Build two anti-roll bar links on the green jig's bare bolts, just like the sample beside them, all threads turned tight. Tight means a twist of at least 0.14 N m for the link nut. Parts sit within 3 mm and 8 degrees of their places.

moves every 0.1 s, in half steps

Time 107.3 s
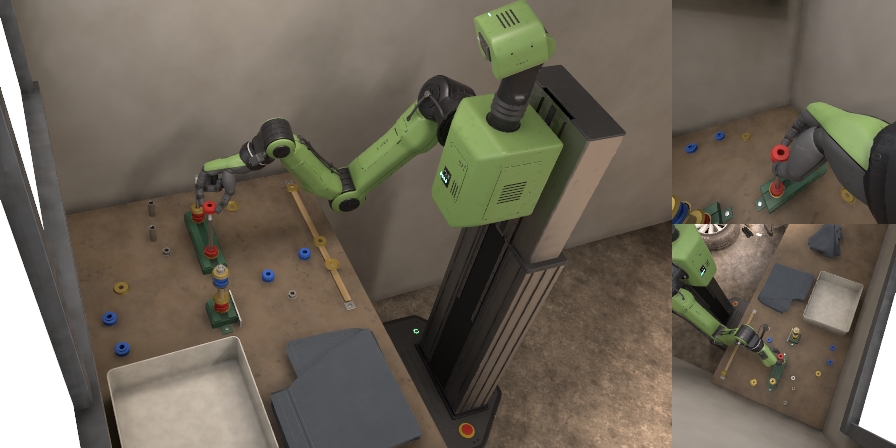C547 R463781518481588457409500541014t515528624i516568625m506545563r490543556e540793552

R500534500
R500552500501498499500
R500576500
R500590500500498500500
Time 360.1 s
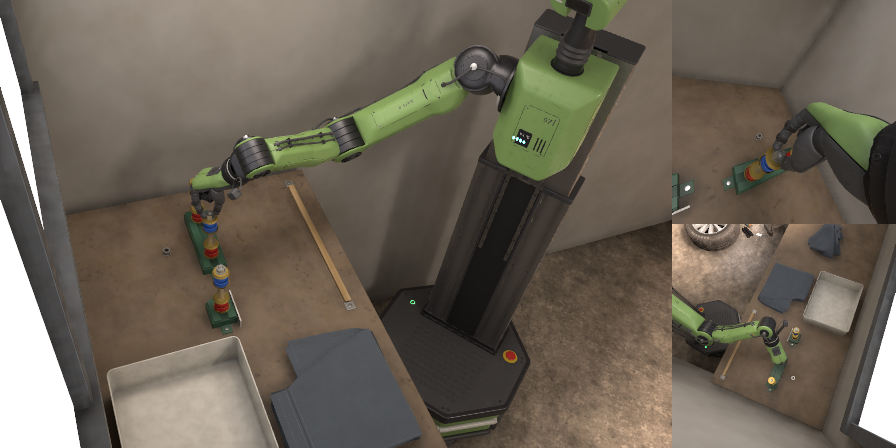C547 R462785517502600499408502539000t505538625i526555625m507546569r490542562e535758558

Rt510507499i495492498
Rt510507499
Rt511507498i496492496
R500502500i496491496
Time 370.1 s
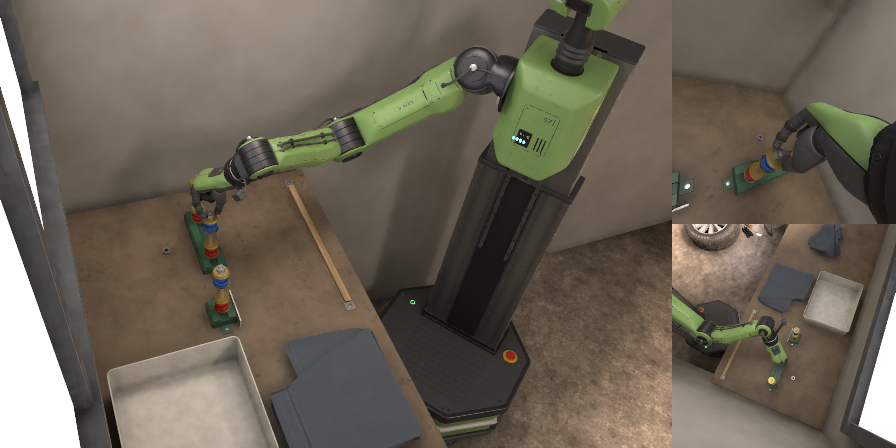C547 R463785517500600500406500535000t503538624i527557626m506544569r490541561e536759560

Rt513509499i494489497r500500501
Rm500500501
Rt513509498i495490496
Rt514510497i496489495
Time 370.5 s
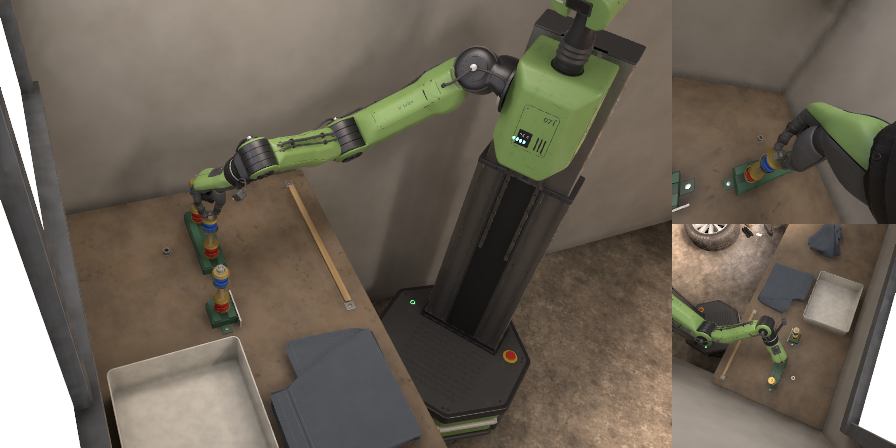C547 R463785516500600500406500534000t504538624i524557626m506544570r490541562e536759560

Rt514511496i495489495r500500501
Rt513513495i496488495
Rt508514494i496488495
hold
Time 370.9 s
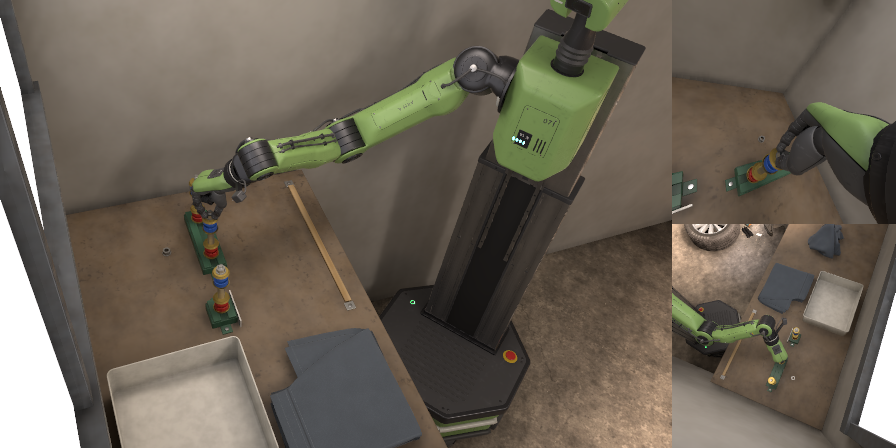C547 R463785515500600500406500534000t515537624i519558626m506544570r490541563e536759559

R501500510t505514494m500500501
Rt497506497
Rt496499500i499496498
Rt496489502i498505500
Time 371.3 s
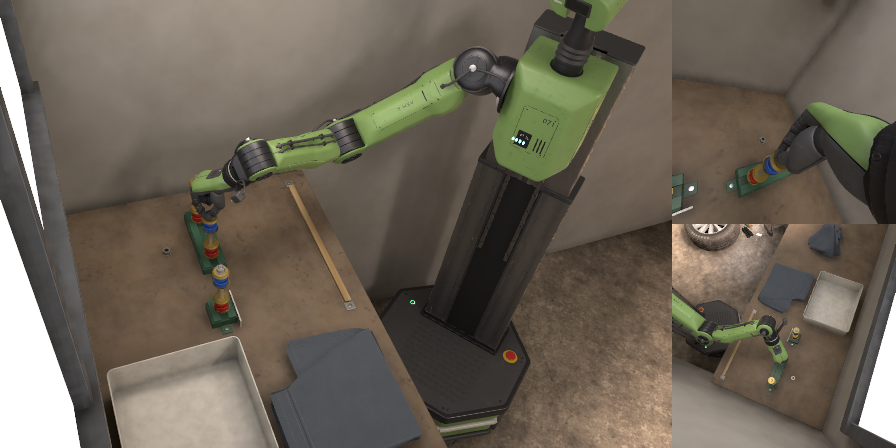C547 R462785515499600499406500534000t520544621i517557625m506544571r490541563e536759559

Rt497485503i498509501
Rt497487503
Rt497493501
hold
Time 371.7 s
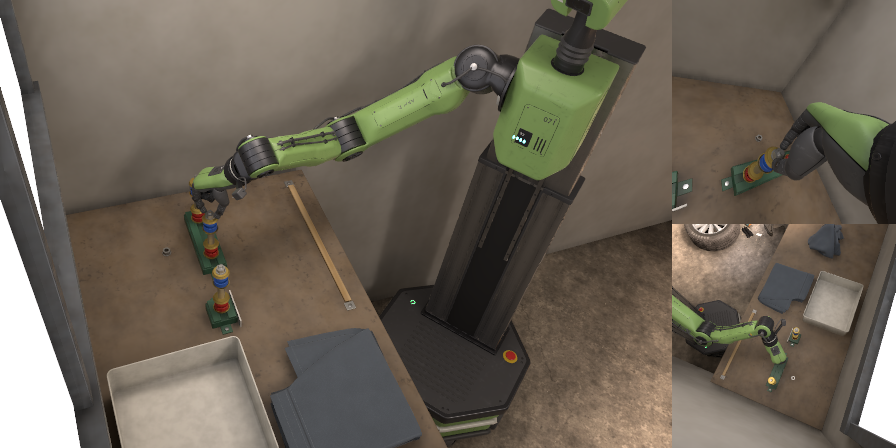C547 R463785518500600500406500535009t516530624i515565626m506544571r490541563e536759560

R500502497t498499500
R501500496t501500500
Rt500499500i500500499m500500502r500499502
Rt500499500r500499503
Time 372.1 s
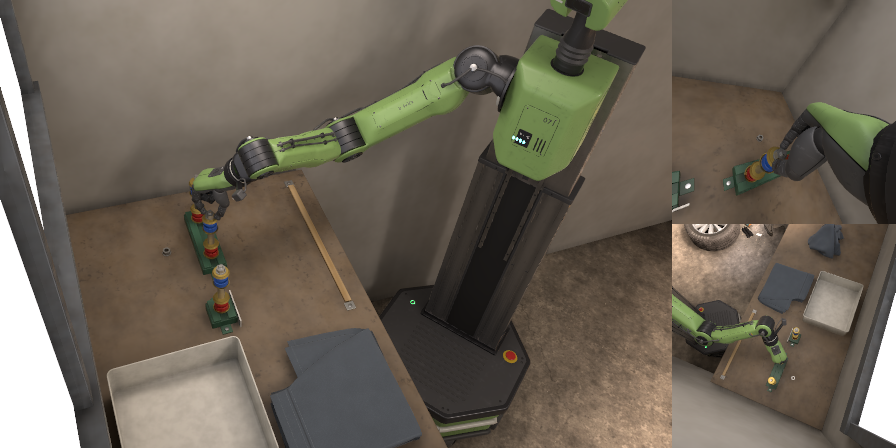C547 R463785517500600500406500535010t516530624i515565626m506544572r490541564e536759560

R500500500m500500502
Rt499497500i500502500m500500502
R499500501
R499500504
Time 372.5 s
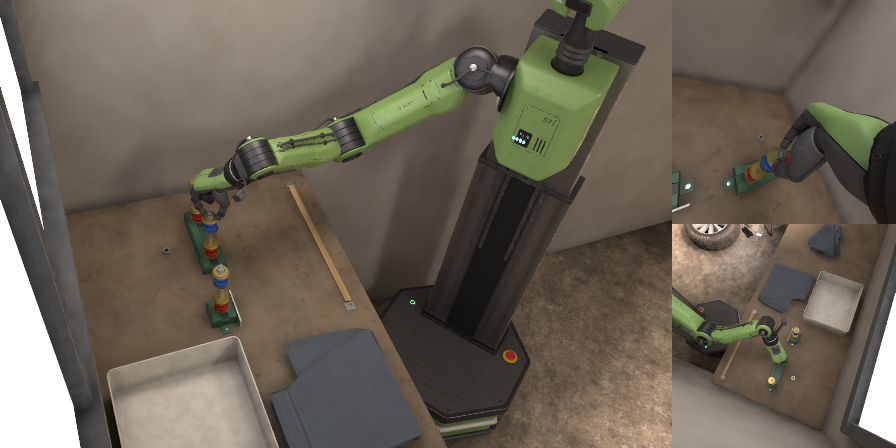C547 R463785517500600500406500535014t515527624i516567625m506544574r490540566e536759559

R499500507500502500500
Rm500499500
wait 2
Rt500504500i500496500
hold
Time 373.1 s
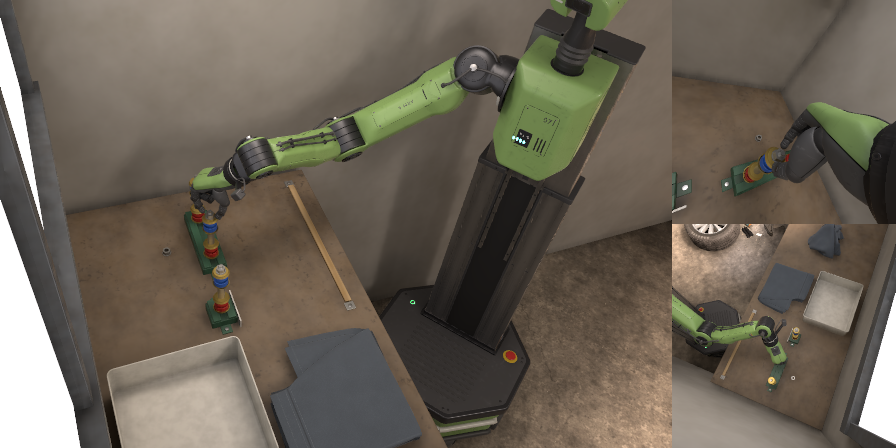C547 R462786517500600500407500536013t515527624i516566625m506543574r490540566e536759560

Ri500495500
Rt500503500i500495500
Ri500495500
Rt500503501i500499500
hold
Rt500501500i501496499
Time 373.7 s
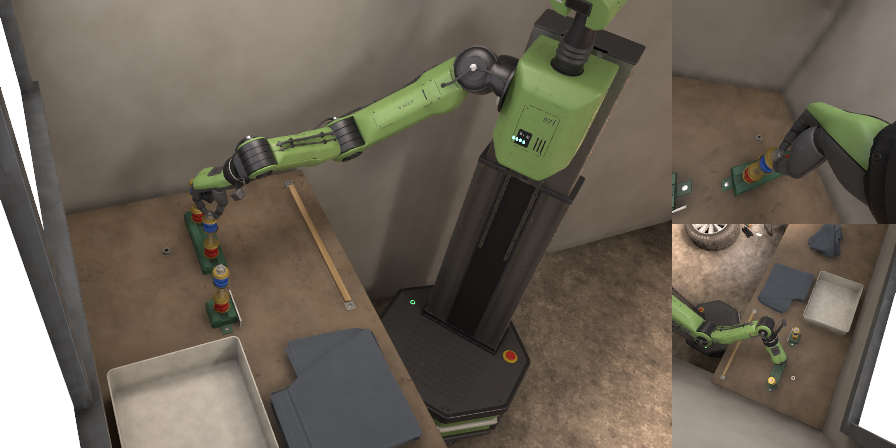C547 R462785517500600500407500536006t515532625i516562626m506543574r490540566e536759560

Rt500506497i501490497m500500498r500500499
Rt501511496i502485495m500500497r500500497
Rt501513496i502484495m500500497
Rm500500497r500500497
Rm500500497r500500497
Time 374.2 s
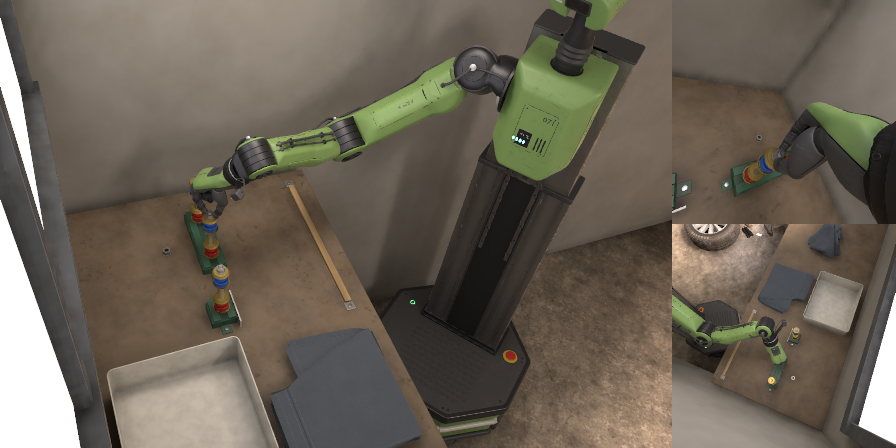C547 R462786518500600500407500536004t515533624i516560626m507543571r490541563e536759560

Rm500500497
Rm500500497r500500497
hold
R501500499m500500497r500501497
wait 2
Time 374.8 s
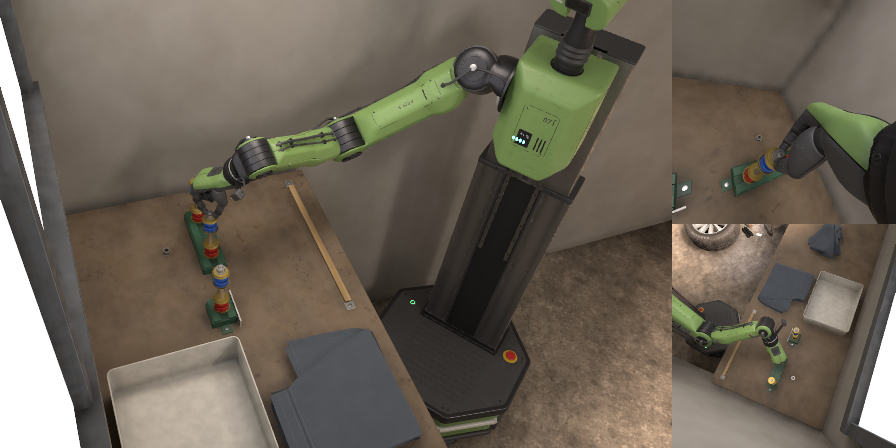C547 R462786517500600500407500536004t515533624i516560626m507544566r490541558e536759560

Rt502512496m500500497r500501498
hold
hold
Rm500501499r500501499
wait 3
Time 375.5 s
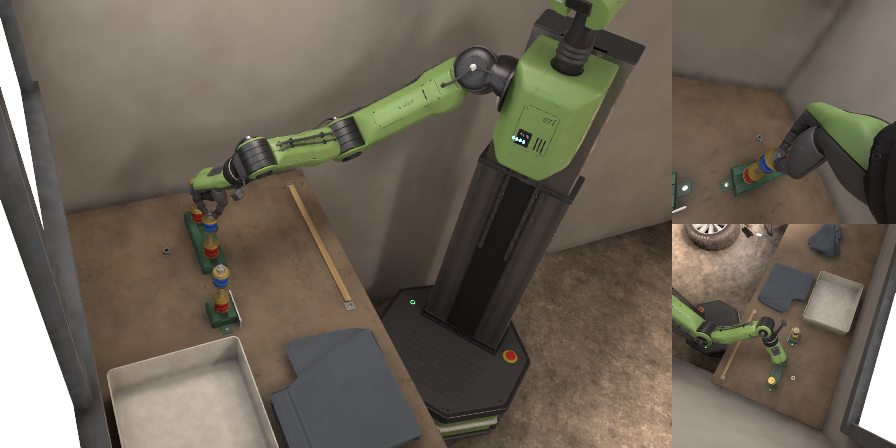C547 R462786517500600500407500536004t515533624i516560626m507545563r490543556e536759560

Ri502489496m500500501r500500501
Rt500498500i500502500m500500502r500499502
Rt499495500i500505500m500500503
Rt496496500i504503500r500499502
Rt491499500i509500500m500499502r500500502
Rt488504500i511496500m500499502r500500502
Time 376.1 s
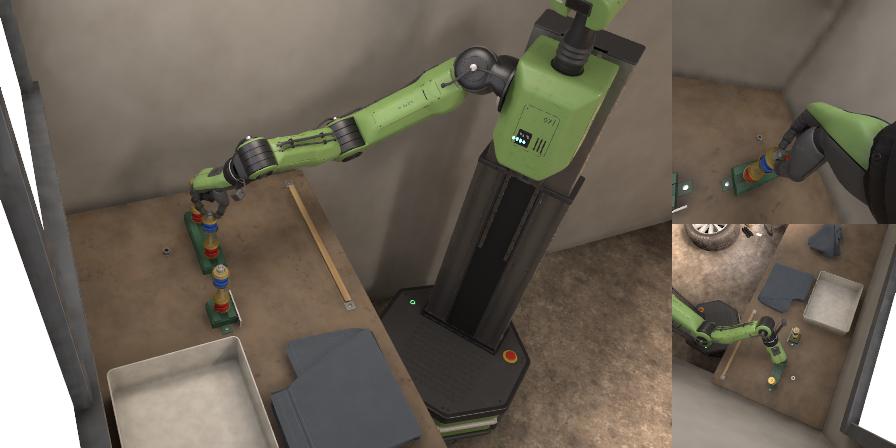C547 R462786517500600500407500535010t511529624i520563626m507544566r490542558e536759560

Rt490506500i510494500r500500502
Rt497509500i503492499m500500502
Rt506512499i497488497
Rt511514497i493485495r500500501
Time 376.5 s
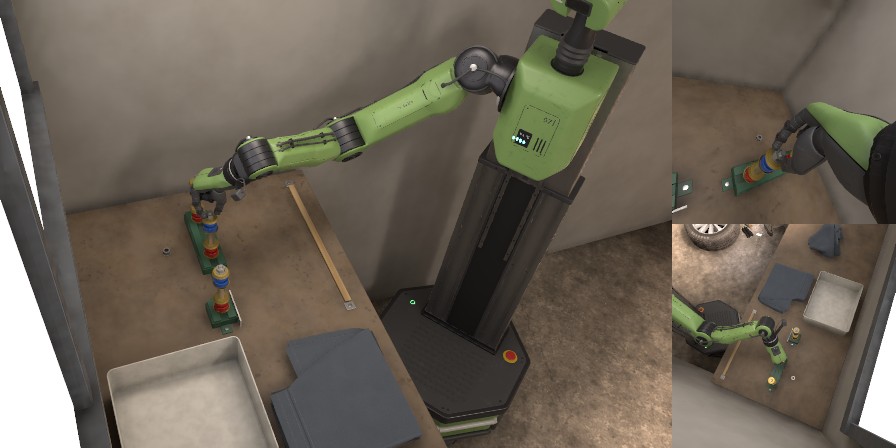C547 R462786517500600500407500535000t504537624i527556625m507544568r490542560e536759560

Rt513509499i494489497
Ri495489496m500500501
Rt513508498i495489496
Rt514509497i495489495
Rt514510496
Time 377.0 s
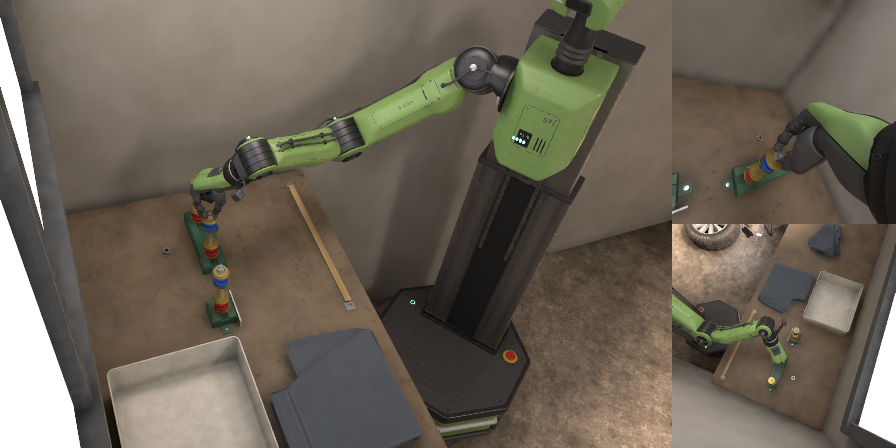C547 R462786517500600500406500535000t504538623i524556626m507544569r490542561e536759560

Rt515511496i495488494
Rr500500501
Rt513514495
hold
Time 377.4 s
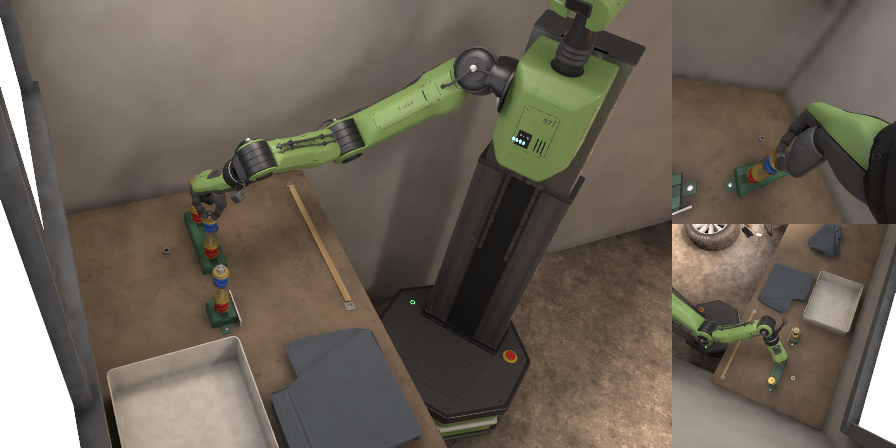C547 R462786515500600500406500535000t516535624i519557625m507544569r490542561e536759559

Rt501513495i499488495
Rt496500499i498496498
Rt495490502i497506501
Rt496487502i497509501
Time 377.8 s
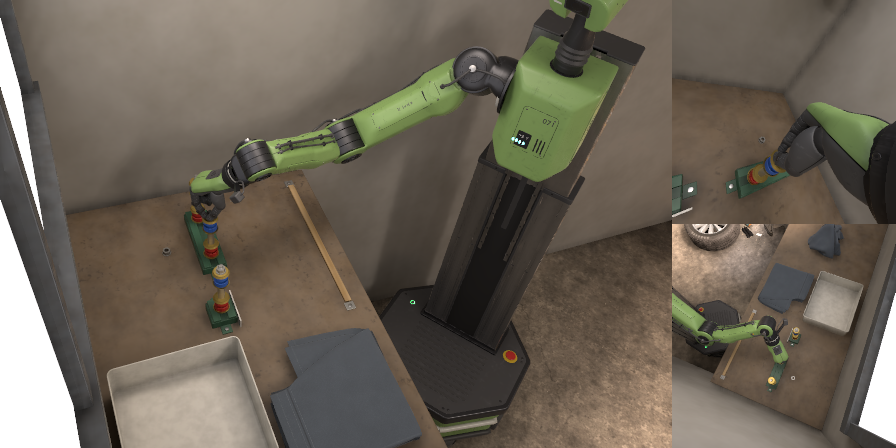C547 R462786515500600499406500535000t519539622i517556625m507544569r490542562e536759559

Ri498509501
Rt498494501
hold
R500500497
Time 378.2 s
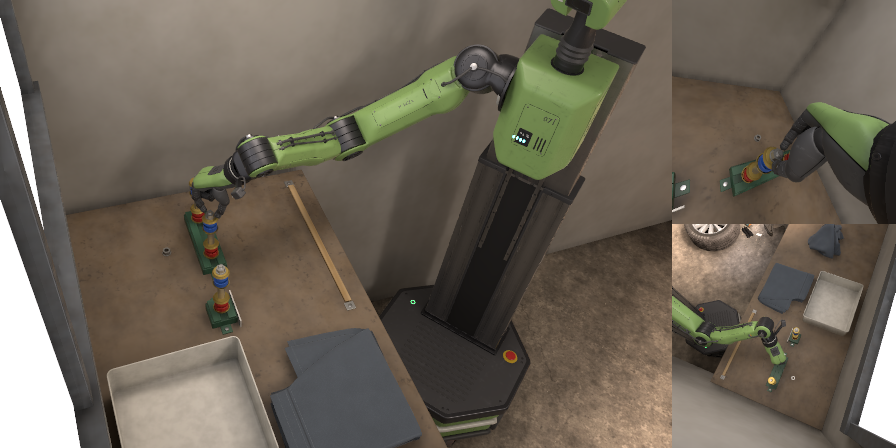C547 R462785518500600500407500536011t516528624i515564626m507544569r490542562e536759560

R500500494
Rm499500502r500499503
Rr500499504
R501500501t500498500i500503500r500498504
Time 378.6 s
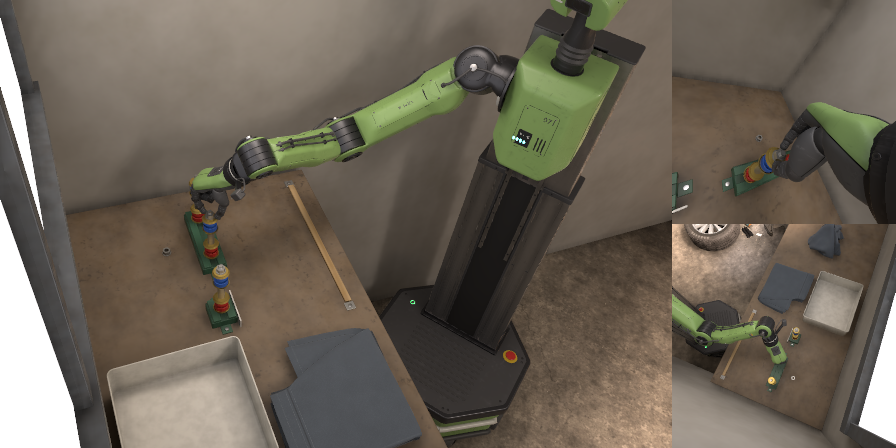C547 R462785517500600500407500536011t515528624i515565626m506544571r490541564e536759560

R501500499m500500502
R501500496500498500500m500500502
Rm500500502
R500498500m500500502
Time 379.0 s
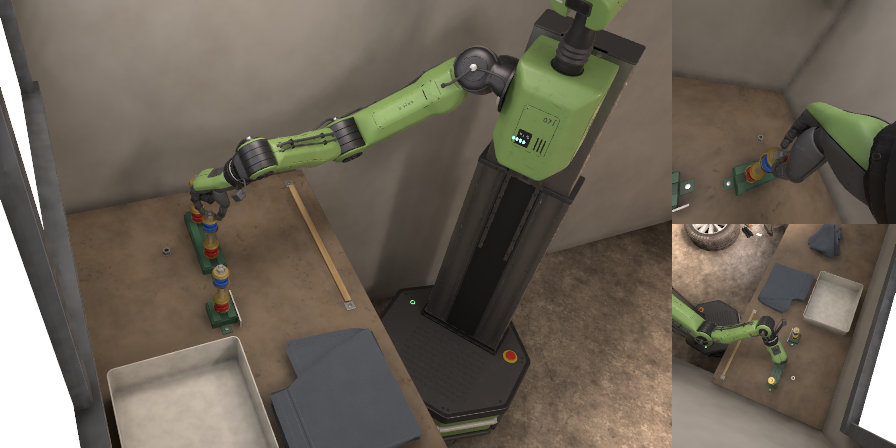C547 R463785517500600500406500535015t515526624i515568626m506544574r490540566e536759559

hold
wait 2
Rt500504500i500495500
R501500501
Ri500494500
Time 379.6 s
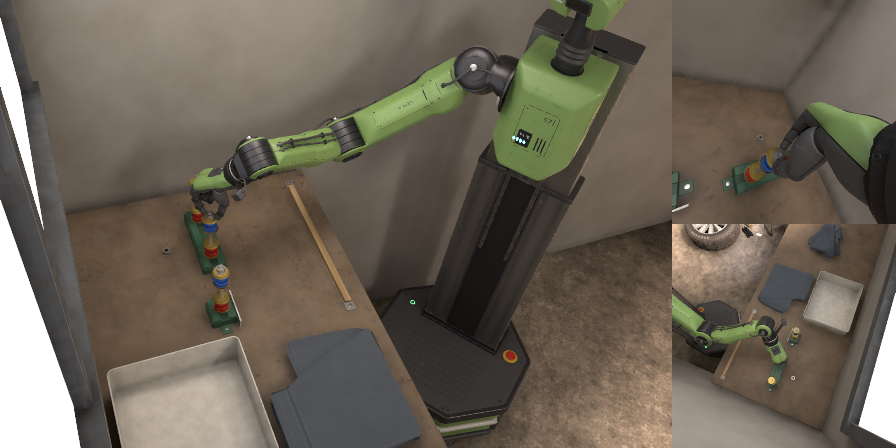C547 R463785517500600500406500535010t515529624i515564626m506544574r490540566e536759560

Rt499504500i500494500
Ri500499499
Rt500503500i500500499
Rt500503500
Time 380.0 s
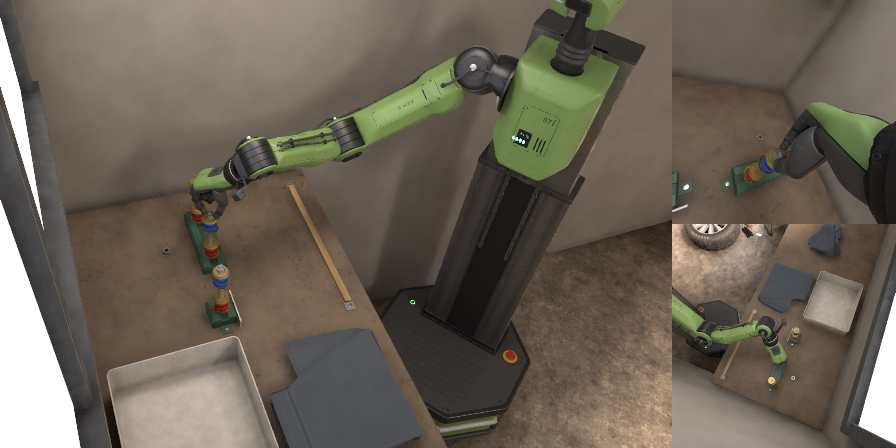C547 R463785517500600500406500535006t515533624i515563625m506544575r490540566e536759560

Rt500504500
Rt500499500
Rt501503499i501495499m500500499r500500499
Rt501509497i501489497m500500497r500500497
Rt502513496i502486496
Rm500500497r500500497
Rt501513496m500500497r500500497
Rm500500497
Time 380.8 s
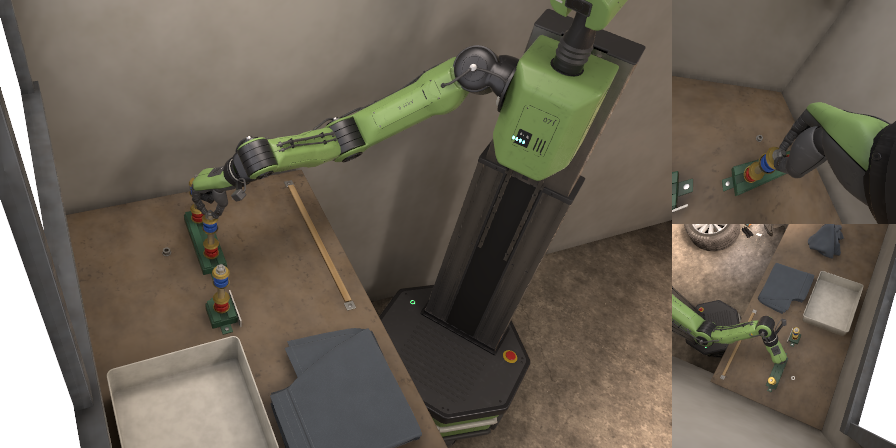C547 R463786517500600500406500535003t515534624i516562625m506544571r490540562e536759560

Rm500500497r500500497
Rm500500497r500501497
hold
Ri502487496m500500497r500501497
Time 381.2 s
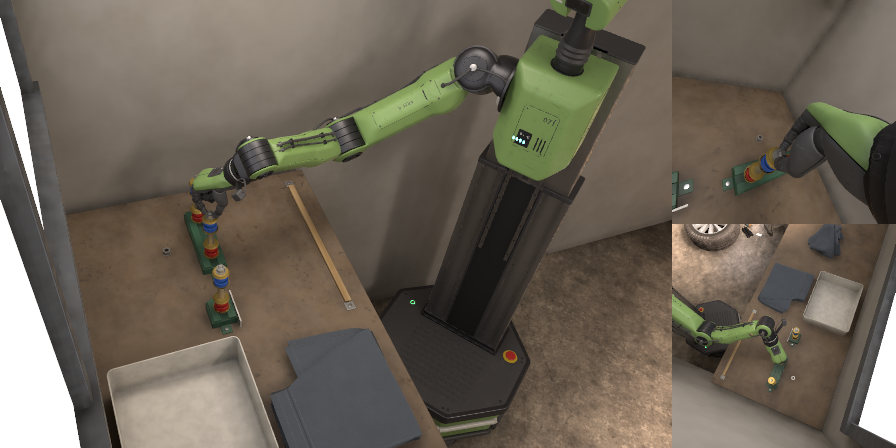C547 R463785517500600500406500535003t515535624i516562625m506544567r490541559e536759560

hold
Rm500500497r500501498
hold
hold
Rt502512496m500501498r500501499
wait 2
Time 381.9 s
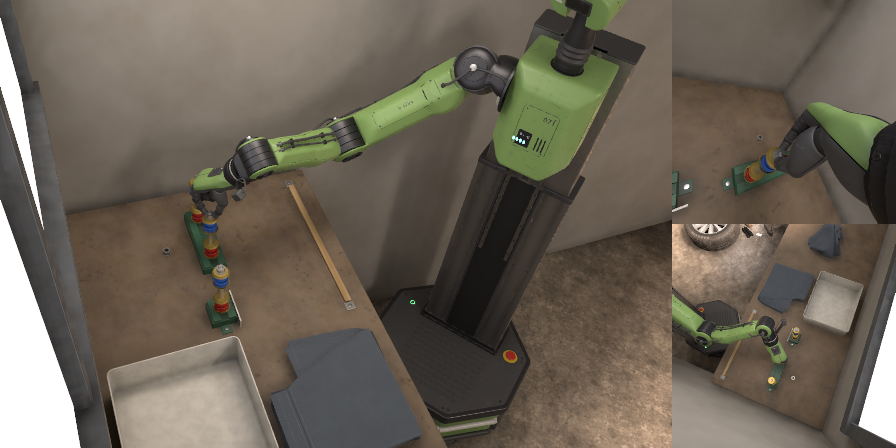C547 R463785517500600500406500535004t515535624i516562625m507545562r490543555e536759560

Rt501510497i501490497m500499502r500499501
Rt500497500i500503500m500499503r500499502
Rt499495500i501505500m500499504r500499503
Rt495496500i505503500
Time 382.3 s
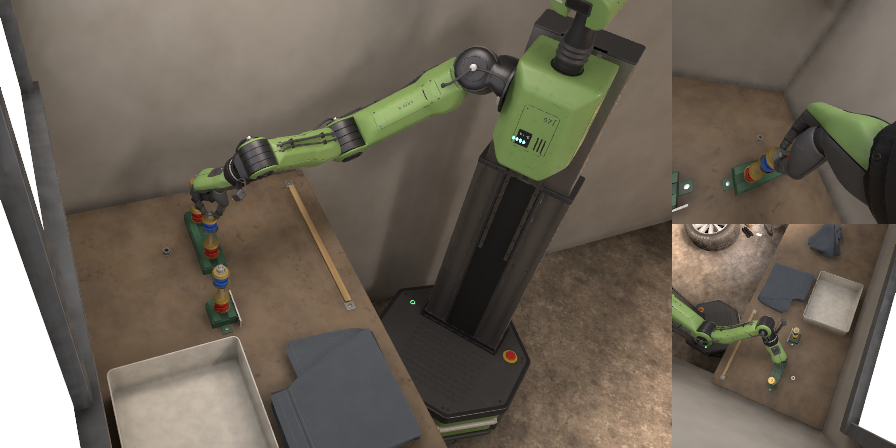C547 R463785517500600500406500535008t514532624i516565625m507544566r490542558e536759560

Rt490500500i509500500m500500502r500500502
Rt488505500i511495500m500500502r500500502
Rt491507500i509494500
Rt499509500i503492499m500500502r500499502
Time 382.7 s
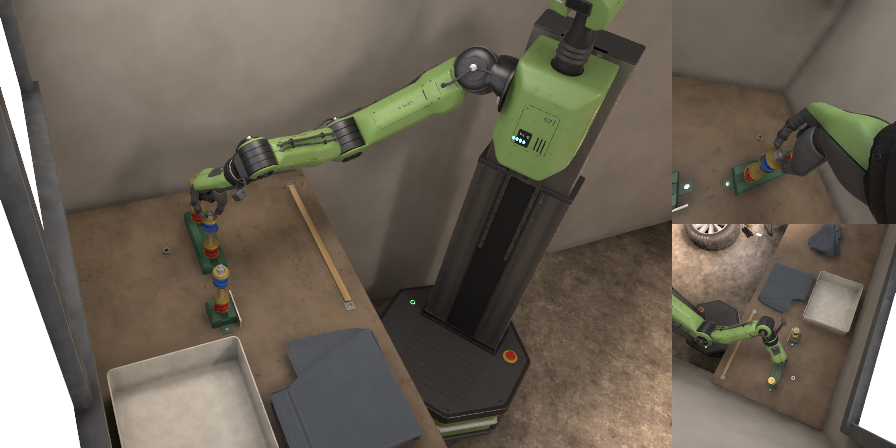C547 R463785517500600500406500535002t502535624i528561625m507544568r490542560e536759560

Rt507512498i497488497
Rt511514497i493485495
Rt513509499i494490497
Rt513508499m500500501r500500501
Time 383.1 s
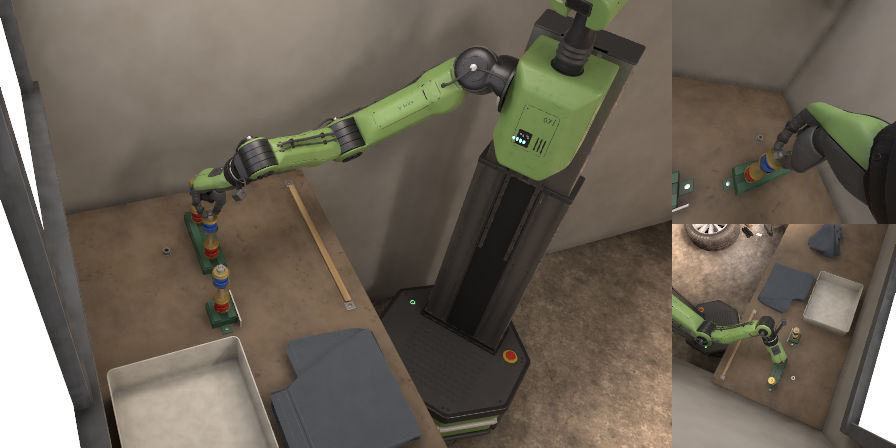C547 R463785517500600500406500535000t504539624i524557625m507544569r490541561e536759560

R500500500500500500500t514509498
Rt514510497i496490496
Rt514510496i495489495
Rt515511496
Rt516511496i496488495
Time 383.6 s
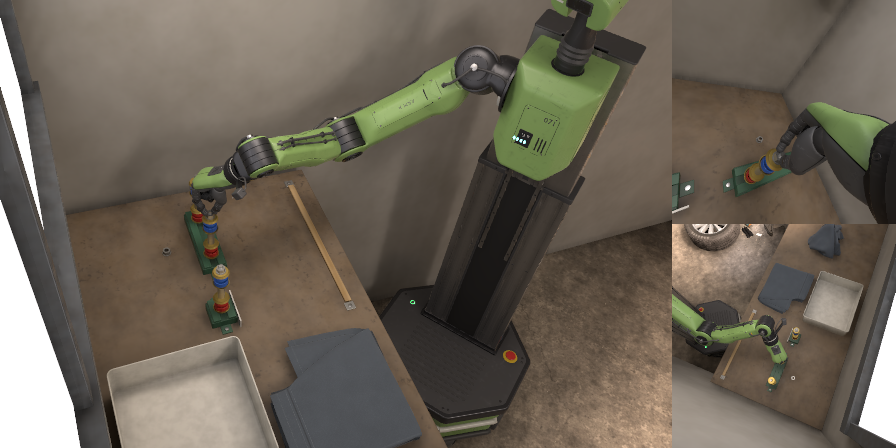C547 R463784517499600500406499534000t509540623i520556625m507544570r490541562e535759559

hold
hold
Rt506510496i499491496
Rt506502499i498499499
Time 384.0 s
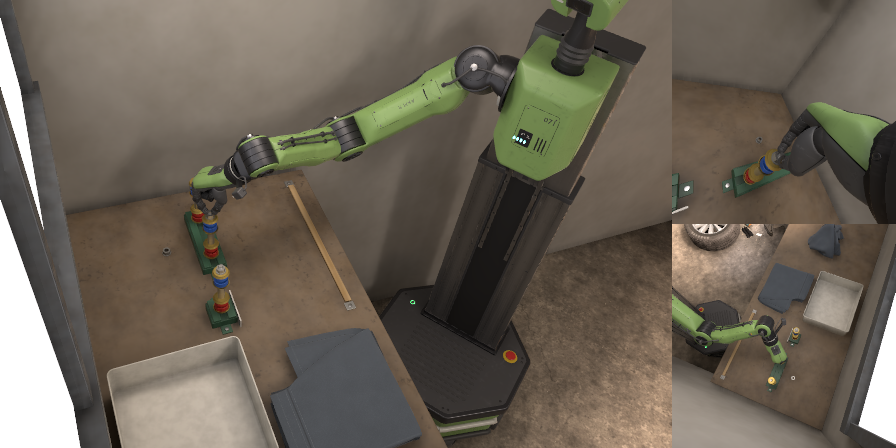C547 R462784517499600500406499534000t510539623i517556624m507544570r490541562e535759560

Rt506493501i497508501
Rt506491501i498510501
hold
hold
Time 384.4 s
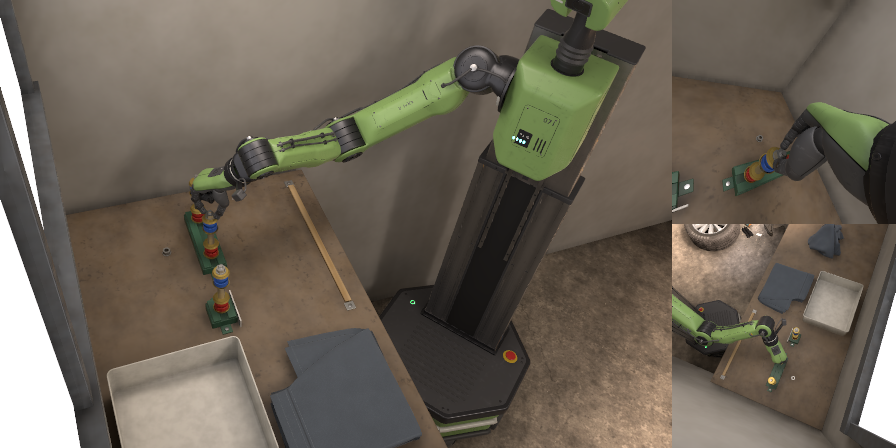C547 R463786517500600500406500535009t516531624i515566625m507544570r490541562e536759560

Rt499499500i500501500
hold
Rt500499500m500500501
Ri500499500m500499503r500500503
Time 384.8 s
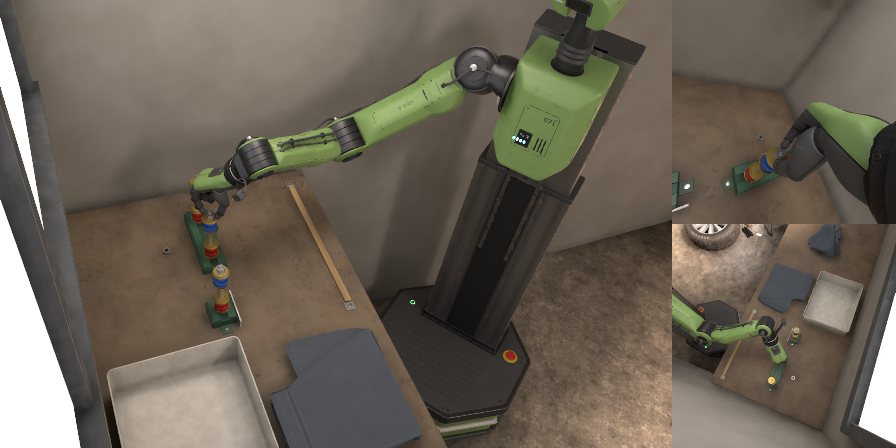C547 R463785517500600500406500535010t515530624i515566625m507544570r490541562e536759560

Rt500499501m500499504r500500504
Rt500497501i500501500
R500498500504492501500
R501500499508482503500
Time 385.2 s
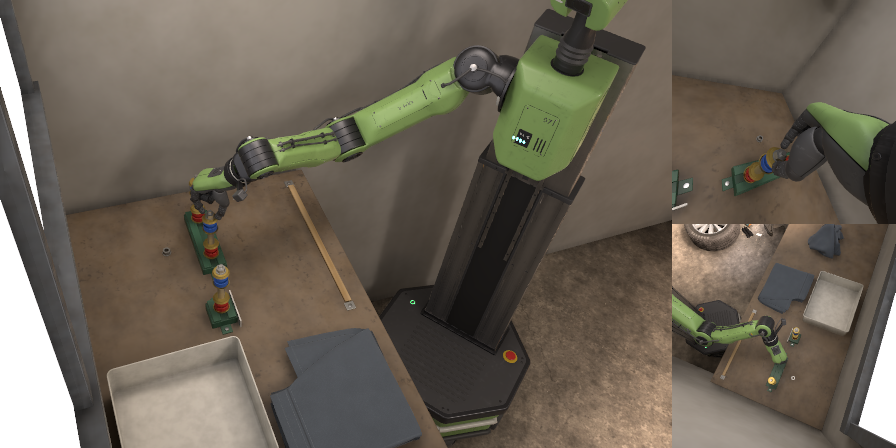C547 R463785517499600502405499531013t515527625i515567625m507543574r490541566e536760560

R501500499511478503500
R501500499511476503500
R500500497514474503500
R500502497517470500500
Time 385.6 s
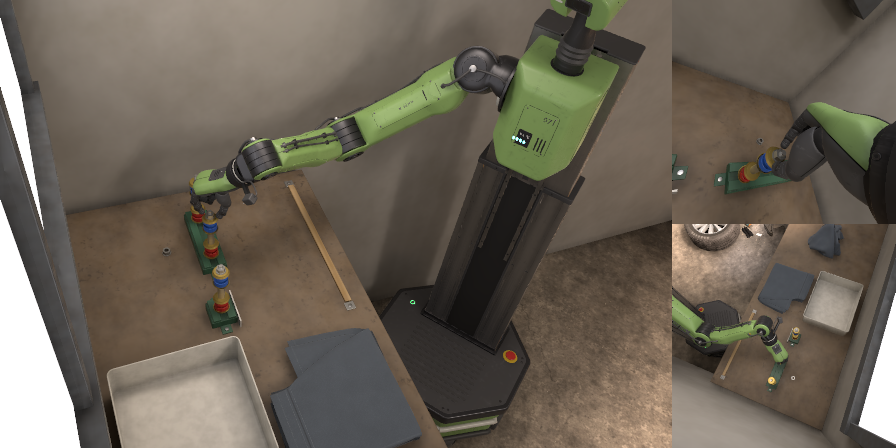C547 R463786517497599511401495513013t515527625i515567625m507543574r490541566e536761562

R501500496520466500500
R501502496518466501500
R503502497518466504500
R503502497518468504500
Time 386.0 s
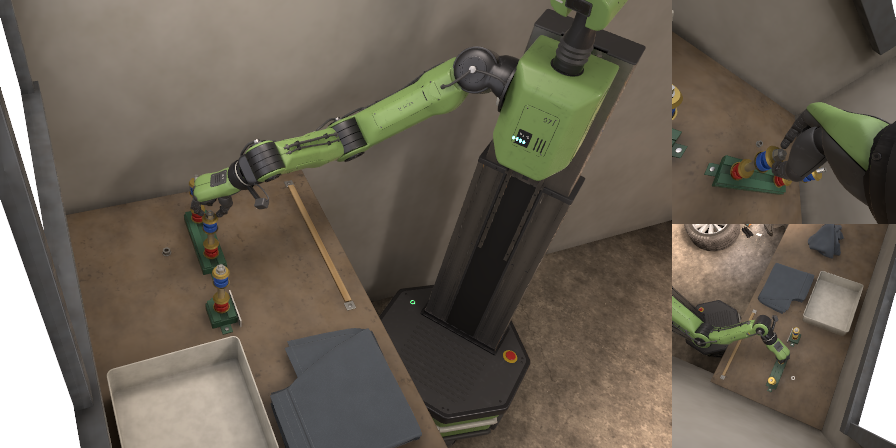C547 R463786517491597523401493488013t515527625i515567625m507543574r490541566e537762563

R503502497518468504500
R503502497520468506500
R503502497518468507500
R504502499517470509500
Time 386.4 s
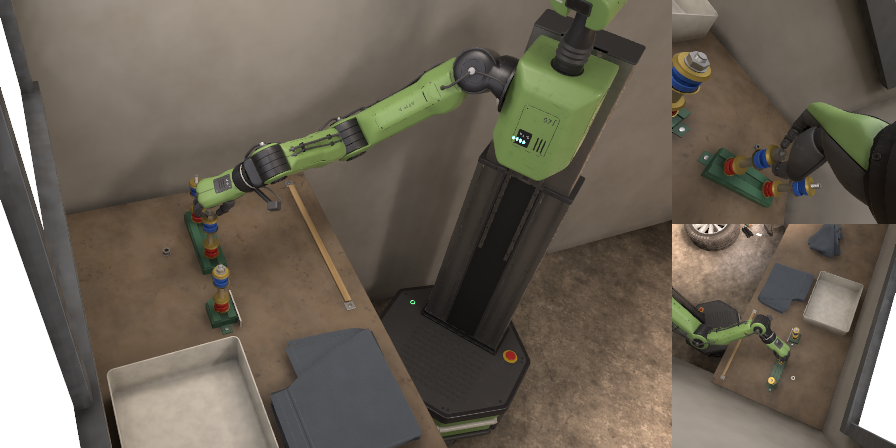C547 R463786517480592532407492465013t515527625i515567625m507543574r490541566e538764566

R504502499516472510500
R504502499516472510500
R501502499511482506500
R501500499
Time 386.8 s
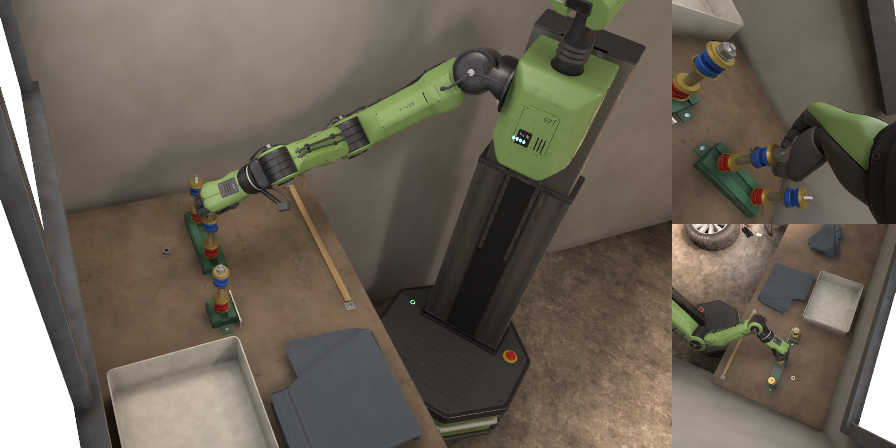C547 R463786517469588537414491450013t515527625i515567625m507543574r490541566e540765569

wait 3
R500500500
hold
R499500499
hold
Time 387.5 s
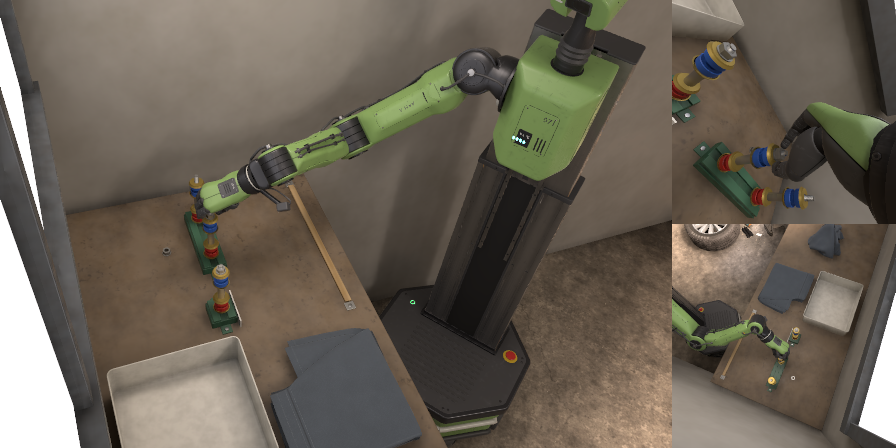C547 R463786517470588537414491450013t515527625i515567625m507543574r490541566e540765569

hold
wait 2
Rt500506500i500496500
hold
Rt500506500
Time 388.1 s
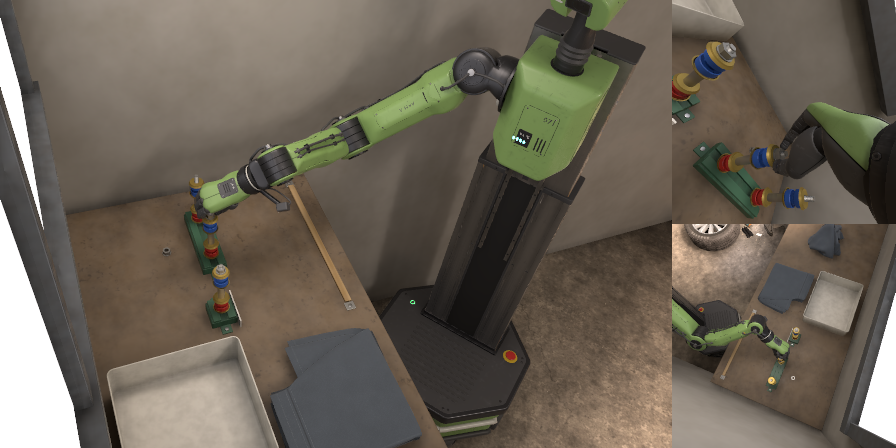C547 R463786517470588537414491450007t515531625i515564625m507543574r490541566e540765569

Rt500505500i500496500
Rt500503500i500496500
Rt500502499i500499500
Rt501516494i502486495m500500499r500500499
R500502500t504530487i505473488m500500497r500500497
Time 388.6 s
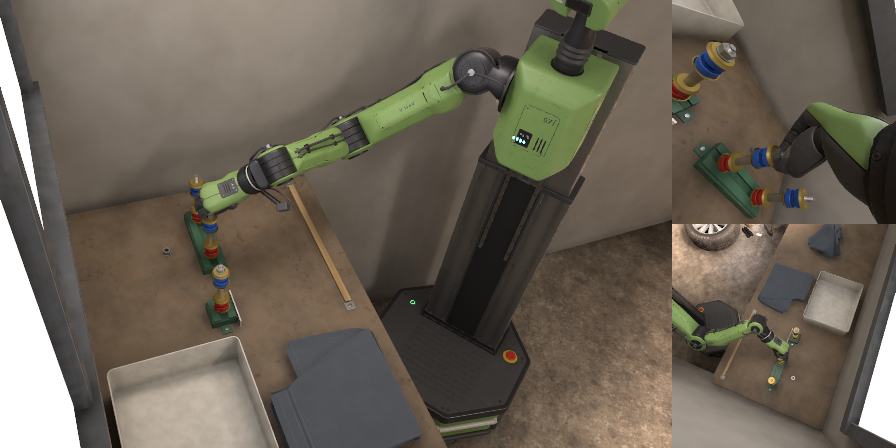C547 R463786517470588537414491450004t514534624i515562625m507543574r490541565e540765569

Rt506539479i508464480
Rt506535483i507469484m500500497r500500497
Rt507537480i507466481m500500497r500500497
Rm500500497
Rm500500497r500501497
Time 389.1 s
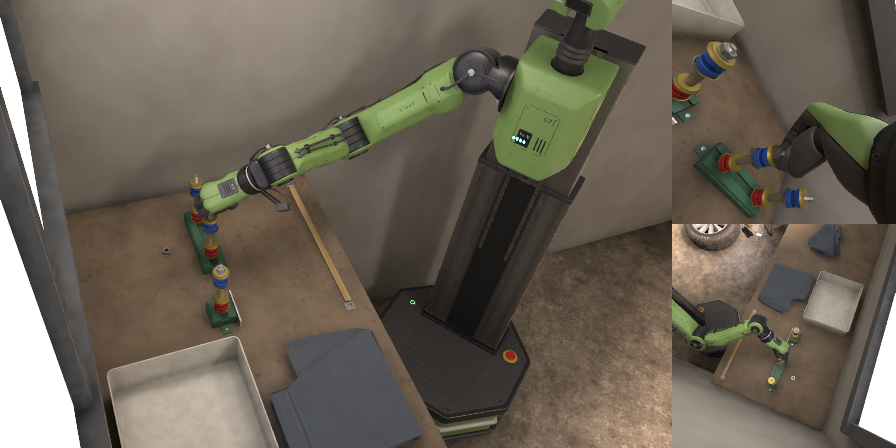C547 R463786517470588537414491450002t513535624i516561625m507543569r490541561e540765569

Rt507534483i506469484m500500497r500501497
Rt506527489i504475489m500500497
R500500500500500500500t505519493i503483493m500500497r500501497
Rm500500497
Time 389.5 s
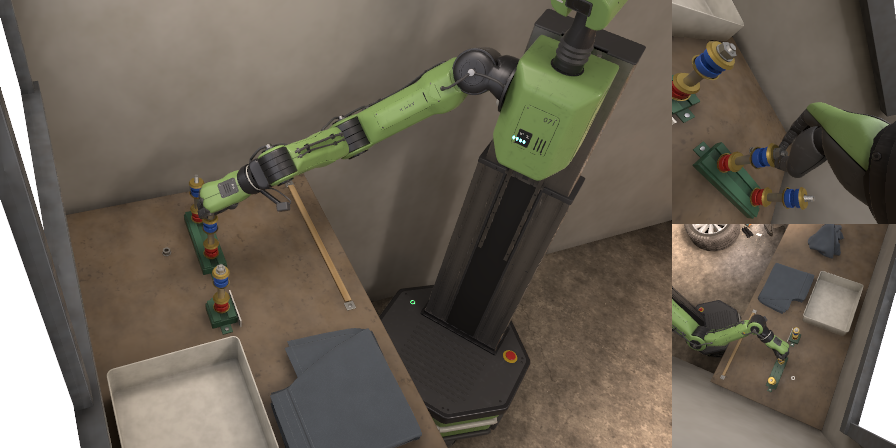C547 R463786517469588537414491450003t515535624i517561625m507544566r490542558e540765569

Rt504523490i502479491r500501498
Rt504522491i502480492m500501498
Rt505519493i502483494r500501499
R499502499500502497500
R499504499499504496500t505523491i503479492
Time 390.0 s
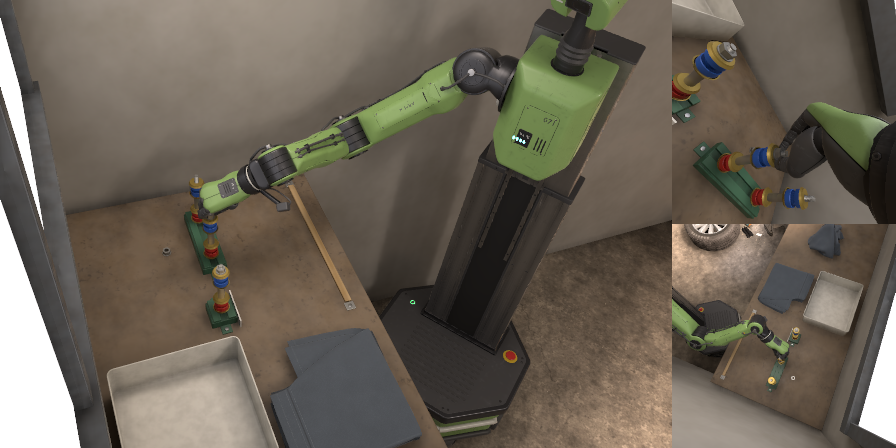C547 R463786517470588537414491450003t514534624i516561625m507545563r490543555e540765569

R499506499499506496500t506527488i504475489
R499506499499506496500t507531486i505472487
R500504500497506497500t508534483i506469484
Rt508538480i507466482
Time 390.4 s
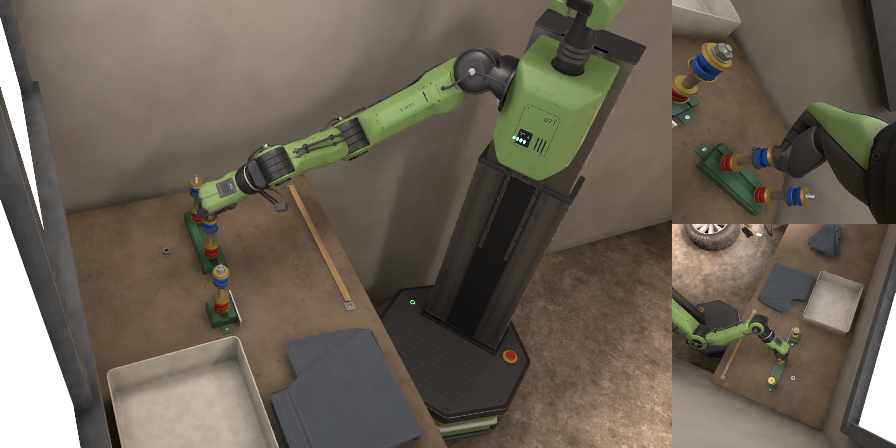C547 R463786517473589536412492453003t513535624i516561624m507544563r490544555e539765567

R500504500497504497500
Rt509537480
R500506500500504497500
hold
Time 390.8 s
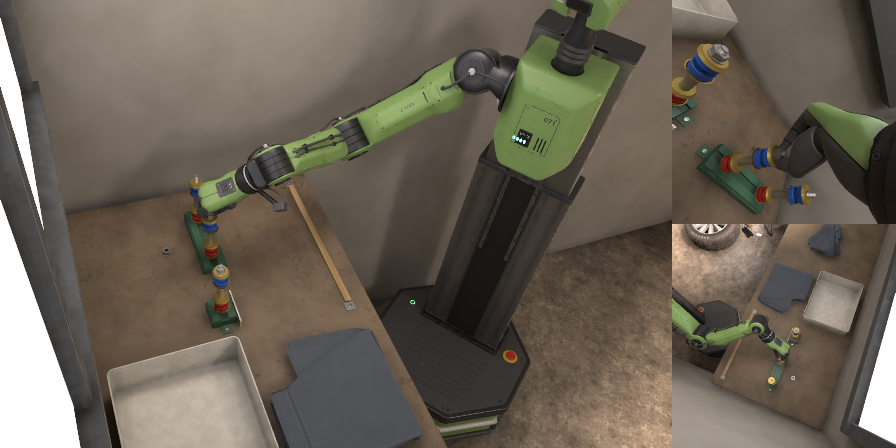C547 R463786517474590536411492455003t513535624i516561624m507544563r490544555e539765567

hold
hold
hold
R500506500499502499500
hold
